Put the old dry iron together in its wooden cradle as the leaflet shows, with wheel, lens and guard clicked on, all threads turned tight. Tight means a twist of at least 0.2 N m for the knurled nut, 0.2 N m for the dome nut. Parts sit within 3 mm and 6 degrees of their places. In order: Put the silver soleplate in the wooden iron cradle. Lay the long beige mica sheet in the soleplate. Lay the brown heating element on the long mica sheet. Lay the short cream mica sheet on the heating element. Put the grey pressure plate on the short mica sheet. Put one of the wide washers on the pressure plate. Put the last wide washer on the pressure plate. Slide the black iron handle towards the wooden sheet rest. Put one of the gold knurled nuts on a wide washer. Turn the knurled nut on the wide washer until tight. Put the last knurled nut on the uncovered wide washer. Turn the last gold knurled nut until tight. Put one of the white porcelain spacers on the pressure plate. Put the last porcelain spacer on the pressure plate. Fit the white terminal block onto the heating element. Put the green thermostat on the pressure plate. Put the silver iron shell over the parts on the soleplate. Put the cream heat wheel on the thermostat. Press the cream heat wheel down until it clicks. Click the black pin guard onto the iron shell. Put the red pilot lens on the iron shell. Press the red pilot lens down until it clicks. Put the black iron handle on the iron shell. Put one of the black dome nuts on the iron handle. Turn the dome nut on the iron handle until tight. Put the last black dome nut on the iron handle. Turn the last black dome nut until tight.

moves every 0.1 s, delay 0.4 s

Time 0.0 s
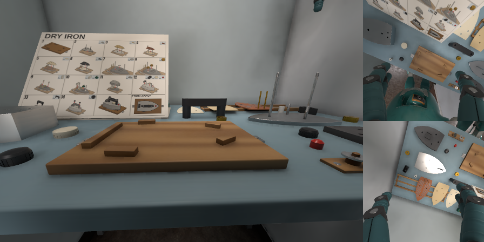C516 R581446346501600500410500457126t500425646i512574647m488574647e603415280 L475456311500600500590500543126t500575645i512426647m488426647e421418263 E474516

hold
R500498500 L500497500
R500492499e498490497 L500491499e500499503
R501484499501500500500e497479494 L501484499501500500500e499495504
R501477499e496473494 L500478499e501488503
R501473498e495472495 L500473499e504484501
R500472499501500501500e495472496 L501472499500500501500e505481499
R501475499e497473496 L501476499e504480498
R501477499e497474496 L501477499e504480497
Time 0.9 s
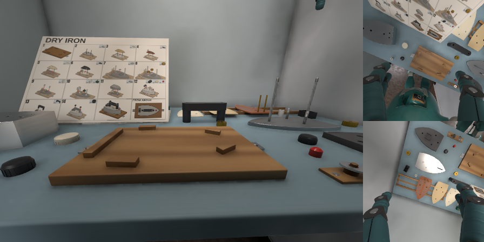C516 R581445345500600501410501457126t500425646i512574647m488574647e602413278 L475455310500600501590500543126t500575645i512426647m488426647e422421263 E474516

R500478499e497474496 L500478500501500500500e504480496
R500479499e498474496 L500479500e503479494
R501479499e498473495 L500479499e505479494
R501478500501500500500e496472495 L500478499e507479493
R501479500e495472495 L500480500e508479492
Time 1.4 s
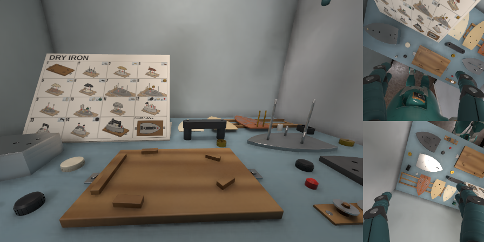C516 R582444342499600502410500457126t500425646i512574647m488574647e600411274 L476454308499600501590500543126t500575645i512426647m488426647e425423260 E474516

R500483501500500500500e493474497 L499484501e509482492
R499488503499500500500e491476499 L499489502499500500500e509486492
R498496504498500499500e491483502 L499496503498500499500e509492494
R498503504 L498503504e504500499
R499505503 L498506503
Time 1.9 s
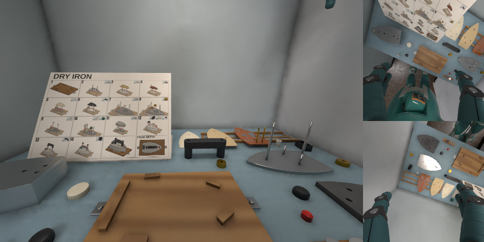C516 R583448341500600502410500457126t500425646i512574647m488574647e598412270 L477458306499600502590500543126t500575645i512426647m488426647e429428255 E474516

hold
R501496499
L501496498
E504504
E522520
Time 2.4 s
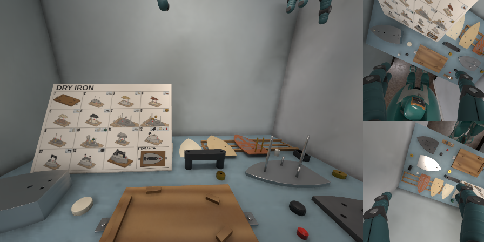C516 R583454342501600500410500457126t500425646i512574647m488574647e596414271 L477465307500600499590500543126t500575645i512426647m488426647e432433253 E474516

E547543
E566560
E565559
E544540
hold
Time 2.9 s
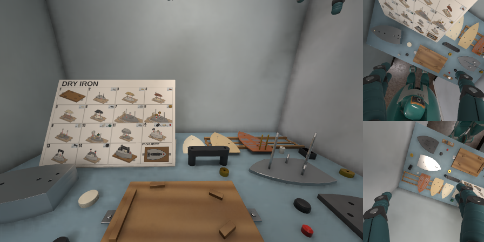C520 R591452335500600500407500464126t500425646i512574647m488574647e599412263 L483463308500600500593500536126t500575645i512426647m488426647e434431258 E479520

R500499500
hold
hold
hold
hold
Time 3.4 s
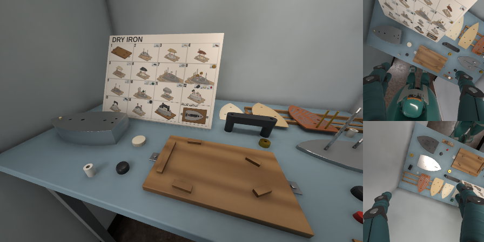C532 R613447312500600500401500486126t500425646i512574647m488574647e605408240 L502458311500600500599500514126t500575645i512426647m488426647e443426273 E492532

hold
B501505500
B503513501
B505521501
B507526501
B508530501
B508530502
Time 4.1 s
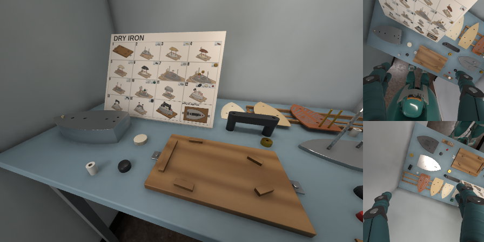C532 R614448312500600500401500487126t500425646i512574647m488574647e604408240 L502458310499600500599501514126t500575645i512426647m488426647e442426273 E492532

B507527502
B505522501
B504516500
B502508500
hold
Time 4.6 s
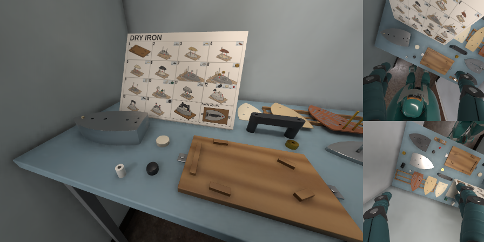C532 R614447312500600500401500487126t500425646i512574647m488574647e605408240 L502458310500600500599500514126t500575645i512426647m488426647e443426273 E492532

hold
hold
hold
hold
hold
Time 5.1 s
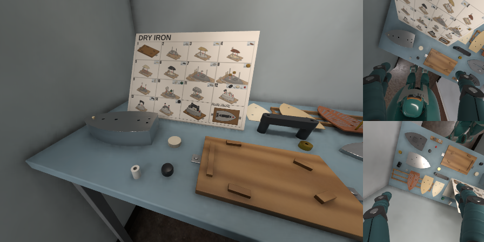C532 R614447312500600500401500487126t500425646i512574647m488574647e604407240 L502458310500600500599500514126t500575645i512426647m488426647e443426273 E492532

R502500499
R503500498
R504500497501501500500
R506500496501501501500
R509501495501501501500
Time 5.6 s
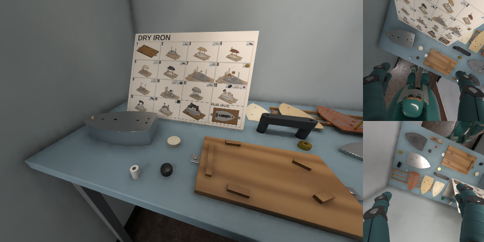C532 R614447311500600500401500487126t500425646i512574647m488574647e605408240 L502458310500600500599500514126t500575645i512426647m488426647e443426273 E492532

R511502494501501501500
R512503492502502501500
R513504491502502501500e509502487
R513505491502501502500e509503488
R513507490502501503500
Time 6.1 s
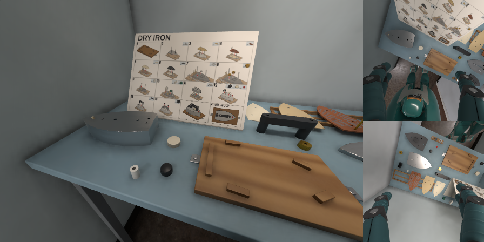C532 R618448309499600502401499488126t500425646i512574647m488574647e608408237 L502458310500600500599500514126t500575645i512426647m488426647e443426273 E492532

R514509490502501503500
R514512490502501503500
R513515491501501503500
R511517492501500504500
R508519493501499504500e517514489
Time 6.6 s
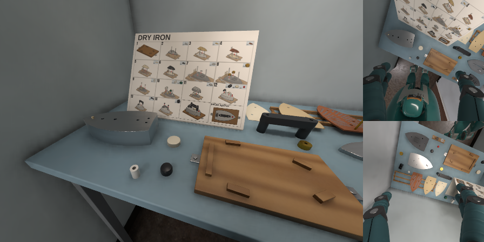C532 R625451304495600506401496491126t500425646i512574647m488574647e615411229 L502458310500600500599500514126t500575645i512426647m488426647e443426273 E492532

R505522495501498504500e518517490
R502524497502497505500e517518492
R498526499501496505500e516519495
R493527501501495505500e516520497
R488528503501494505500e515521500
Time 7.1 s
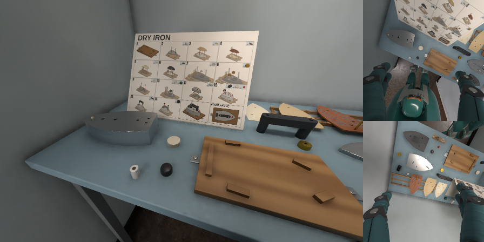C532 R630461300488599509401489490126t500425646i512574647m488574647e624418223 L502458310500600500599500514126t500575645i512426647m488426647e443426273 E492532

R484528506501493505500e514522504
R479527508501491505500e512522507
R474525509501490504500e510520509
R469524509501489504500e509520512
R465520510502488503500e507518514
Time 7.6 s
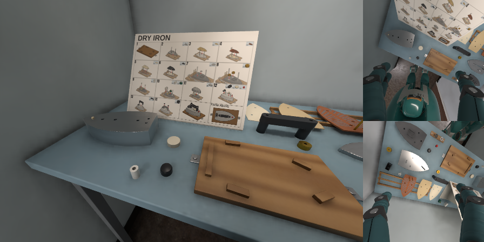C532 R625476301477597509404479480126t500425646i512574647m488574647e632430222 L502458311500600500599500514126t500575645i512426647m488426647e443426273 E492532

R462518510502486502500e504515517
R459517510502485502500e502513520
R457513509503485501500
R455510507504485500500
R455508504504485499500e495505522
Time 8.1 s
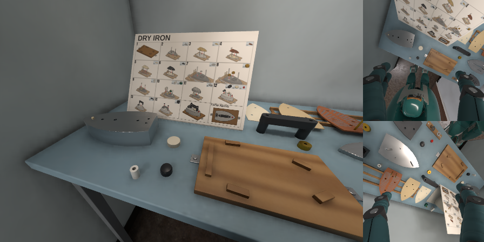C532 R608488306469595506413474458126t500425646i512574647m488574647e636440230 L502458310500600500599500514126t500575645i512426647m488426647e443426273 E492532

R455505502504484499500e493500522
R453502501505483498500e492498523
R457500498505484497500e490495521
R461500496505485496500e490492518
R465499495505485496500e489491517
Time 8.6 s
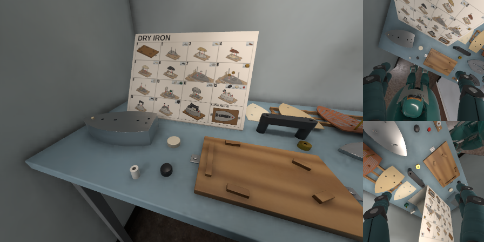C532 R584494310468595503428478434126t500425646i512574647m488574647e635443241 L502458311500600500599500514126t500575645i512426647m488426647e443426273 E492532

R467498493505485495500e488489516
R471498492505486495500e487487514
R474497492505487495500e488486511
R478498491505489494500e487485509
R481498490505489494500e488485507
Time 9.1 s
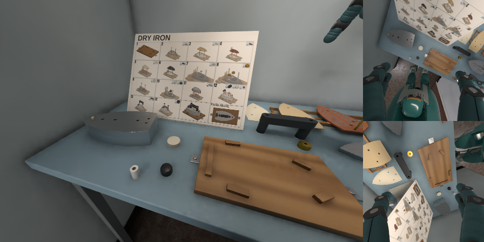C532 R563494308476597503450490414126t500425646i512574647m488574647e629439252 L502458311500600500599500514126t500575645i512426647m488426647e443426273 E492532

R484497491505490495500e489485504
R486498492505491495500e490485503
R489498493505492495500e490487503
R491497493504492495500e490485501
R493498493503494495500e490487502
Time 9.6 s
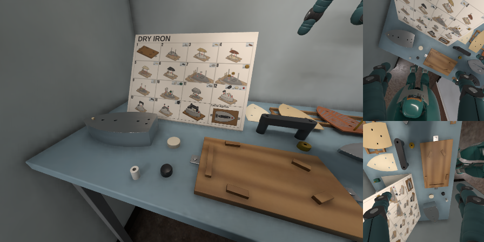C532 R552493303485599508470504405126t500425646i512574647m488574647e622431257 L502458311500600500599500514126t500575645i512426647m488426647e443426273 E492532

R495498494503495496500e494489499
R496499495503495497500e494491499
R497500496502496497500e494492500
R498499497502497497500e495492499
R499499497502498498500
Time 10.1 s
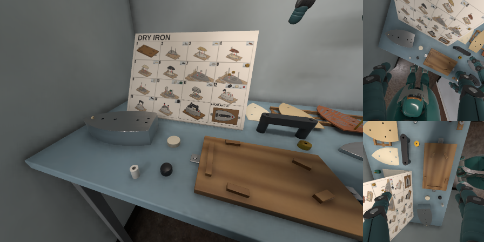C532 R547492299493599515483513402126t500425646i512574647m488574647e618424258 L502458310500600500599500514126t500575645i512426647m488426647e443426273 E492532

R499499498
hold
R500500500500499500500
R500500500
R500500500500500500500
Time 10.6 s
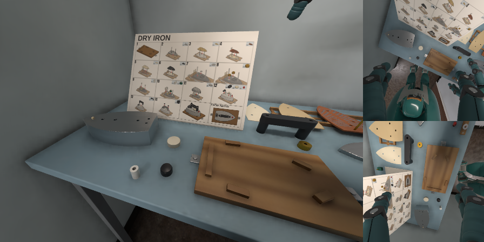C532 R546491298496598518489517402126t500425646i512574647m488574647e615421257 L502458310500600500599500514126t500575645i512426647m488426647e443426273 E492532

hold
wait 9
R502502503500496500500t500505500i500495500m500495500
R504504506500492500500
R507508510499485500500i500498500m500498500
R510511514499479500500t500509503i500494502m500494502
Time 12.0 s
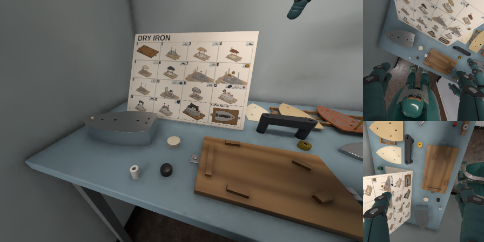C532 R546491298496598518490517402126t500425646i512574647m488574647e615421257 L502458310500600500599500514126t500575645i512426647m488426647e443426273 E492532

R512513517499474499500t500501500i500499500m500499500
R513513517499472499500t500507502i500493502m500493502e505508501
R512512517499471499500t500514502i500488502m500488502
R511511516500470499500t500497499i500502499m500502499
R511512515499470499500i500506498m500506498
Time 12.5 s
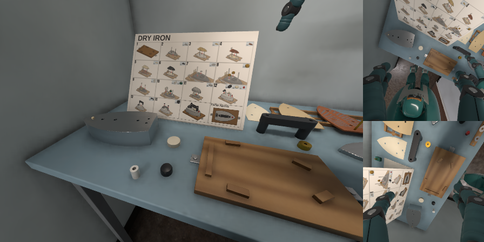C532 R550496304492599514521516404116t500434647i512567648m488567648e618426258 L502458310500600500599500514126t500575645i512426647m488426647e443426273 E492532

R511512515499470498500t500489497
R511511516500470498500
R510511515500470498500
R510511514500470498500e495504509
R510511514500470499500e493503510
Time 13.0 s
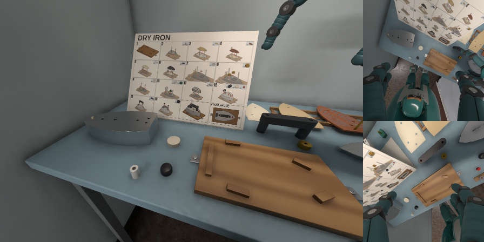C532 R557503312488599506570512429118t500432646i512567647m488567647e619430261 L502458310500600500599500514126t500575645i512426647m488426647e443426273 E492532

R510511514501469499500
R510512514501469498500
R509510514501470498500
R509510514501470498500
R510511514501470498500
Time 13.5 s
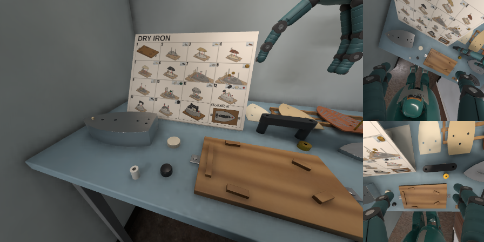C532 R562509320490599499597510478121t500430645i512568647m488568647e617434267 L502458310500600500599500514126t500575645i512426647m488426647e443426273 E492532

R510511514501469498500
R510511514502469499500e494504508
R509511514502470499500e495504507
R510510515502470499500
R510511515502470499500
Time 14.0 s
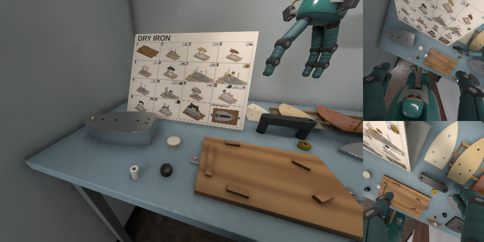C532 R568515328495600495593506535121t500430645i512568647m488568647e614438272 L502458310500600500599500514126t500575645i512426647m488426647e443426273 E492532

R511511515502471499500
R511512515502471499500
R511513516502471500500
R511513517502471500500
R511512515502475500500e496508506
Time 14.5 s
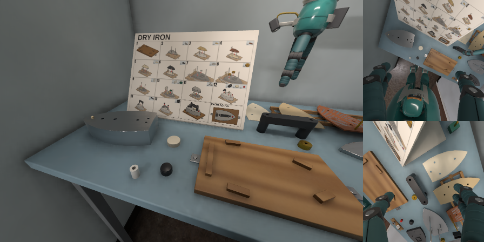C532 R574520336499600497560503580121t500430645i512568647m488568647e611442277 L502458310500600500599500514126t500575645i512426647m488426647e443426273 E492532

R510510513501479500500e496506505
R507507509501485500500
R504506505501492500500
R502501503501496500500
hold
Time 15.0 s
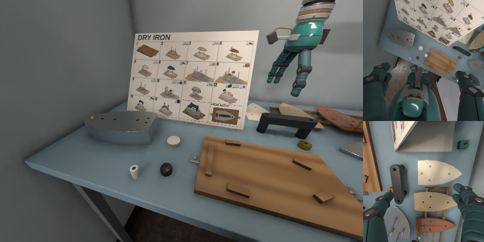C532 R579527344500600499515501599121t500430645i512568647m488568647e610447280 L502458310500600500599500514126t500575645i512426647m488426647e443426273 E492532

R500500500
hold
B499499499
B492496492
B479490480
B465484467
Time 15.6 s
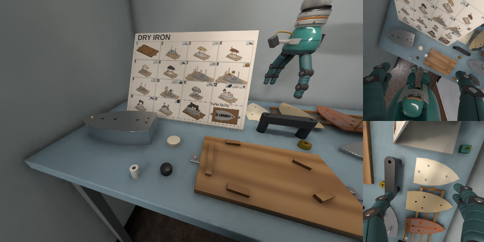C532 R581528346500600500507500600121t500430645i512568647m488568647e609448280 L502458310500600500599500514126t500575645i512426647m488426647e443426273 E492532

B456479458
B452478455
B454479456
B461482463
B473488474
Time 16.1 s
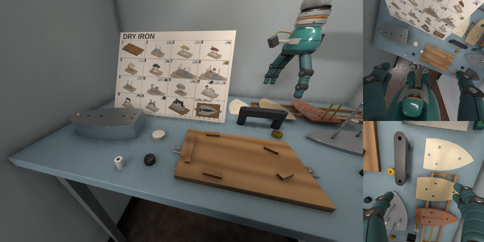C532 R581528346500600500507500600121t500430645i512568647m488568647e610448280 L502457310500600500599500514126t500575645i512426647m488426647e443426273 E492532

B488495488
hold
hold
hold
hold
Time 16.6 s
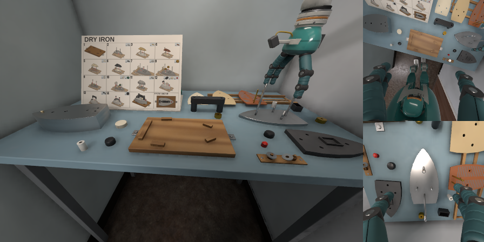C532 R581528346499600501507499600121t500430645i512568647m488568647e609448282 L502457310499600501599501514126t500575645i512426647m488426647e442426274 E492532

hold
hold
hold
hold
hold
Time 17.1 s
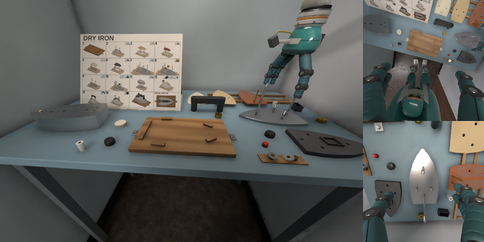C532 R581528346500600500507500600121t500430645i512568647m488568647e609448281 L502457310500600500599500514126t500575645i512426647m488426647e442426273 E492532

R498505501
R496512503
R496522502500499500500
R499528501
R500523500
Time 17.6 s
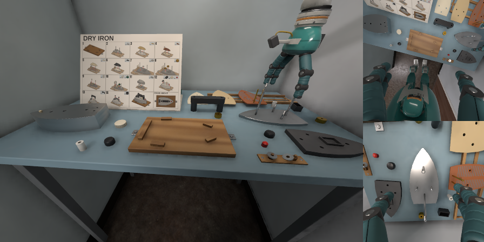C532 R580529346500600500507500600121t500430645i512568647m488568647e609449281 L502458310500600500599500514126t500575645i512426647m488426647e443426273 E492532

R500514499
R500506499
R500502500
hold
hold
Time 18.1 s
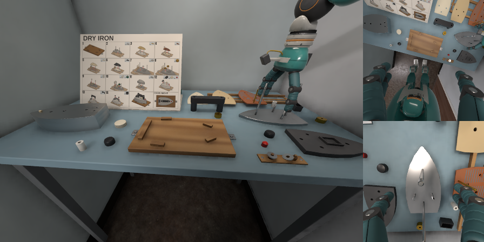C532 R579540347500600500506500600121t500430645i512568647m488568647e608454283 L502458310500600500599500514126t500575645i512426647m488426647e443426273 E492532

R501505500
R501512499501501500500
R502520499
R502525499501501500500
R502524499
R501518499
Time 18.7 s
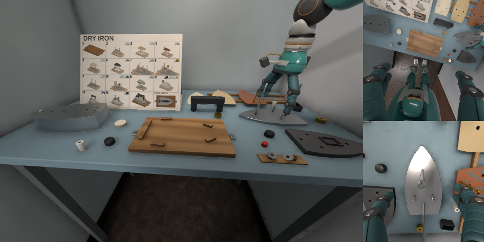C532 R580542347500600500506500600121t500430645i512568647m488568647e608455284 L502458310500600500599500514126t500575645i512426647m488426647e443426273 E492532

R500512500 L500500500
R500508500
R500504500
hold
hold
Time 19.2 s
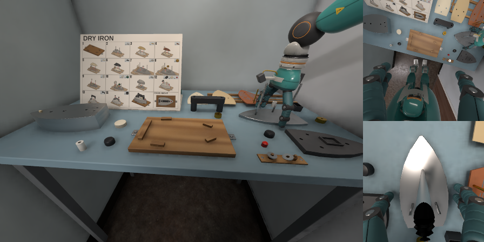C532 R580553346500600501508499600121t500430645i512568647m488568647e607461285 L502458310500600500599500514126t500575645i512426647m488426647e443426273 E492532

hold
Rt500502501
R500503499
hold
R500504500
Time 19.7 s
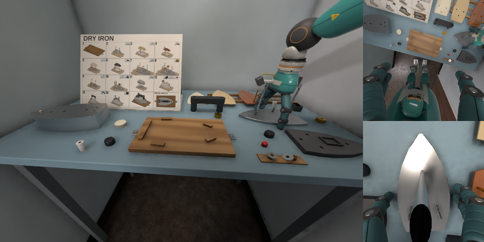C532 R580554346500600501508499600122t500430645i512568647m488568647e607462285 L502458311500600500599500514126t500575645i512426647m488426647e443426273 E492532

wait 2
Rt500506500i500496500m500496500
R500503499t500513500i500488500m500488500
R500502499
Rt500513501i500488500m500488500
Rt500510501i500488500m500501500
Rt500509501i500495500
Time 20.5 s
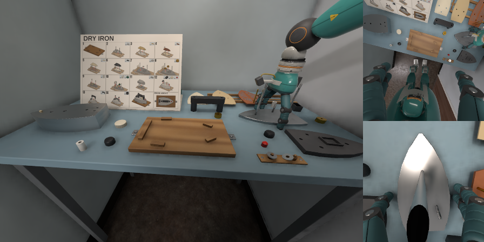C532 R580554346500600501508499600117t500431645i512565647m488566647e607462285 L502458311500600500599500514126t500575645i512426647m488426647e443426273 E492532

R501502500t500497501i500499500
Rt500512503i500488501m500486501
Rt500528502i500475500m500473501
Rt500543498i500467498m500465499
Rt500543497m500468499
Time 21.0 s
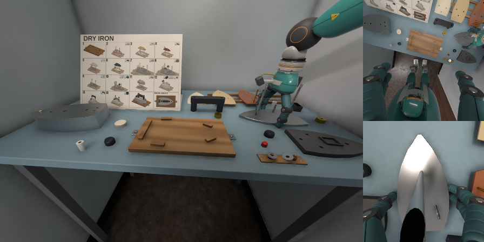C532 R580554346500600501508499600103t500438645i512556646m488562647e607461285 L502458311500600500599500514126t500575645i512426647m488426647e443426273 E492532

Rt500545495i500467496m500466497
hold
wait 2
R500497500
R500491500
R498481500
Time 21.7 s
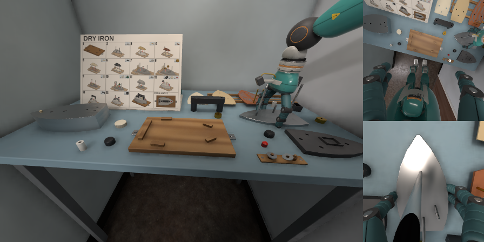C532 R580554346500600501508499600098t500439645i512552647m488556647e607461285 L502458311500600500599500514126t500575645i512426647m488426647e443426273 E492532

R495472497500502500500
R489474492500508499500
R483482487500515499500
R478490483499520500500
R476494482499524500500
R475497481500526500500
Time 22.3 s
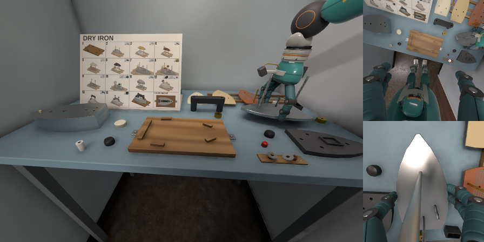C532 R578545345500600502513498599098t500439645i512552647m488556647e608456283 L502457310500600500599500514126t500575645i512426647m488426647e443426273 E492532

R475499481500526500500e494491502
R475499482499526500500e492492504
R476499483499526501500e492493504
R477500483499527500500
R477498483500527500500
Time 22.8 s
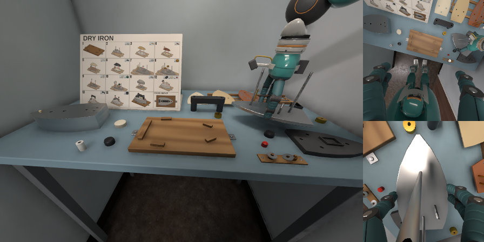C532 R565542335501600502554498584098t500439645i512552647m488556647e607451283 L502458310500600500599500514126t500575645i512426647m488426647e443426273 E492532

R478499483499527500500
R478499484499527500500
R478499484500527500500
R478499483500527500500
R479499484499528500500e487494505
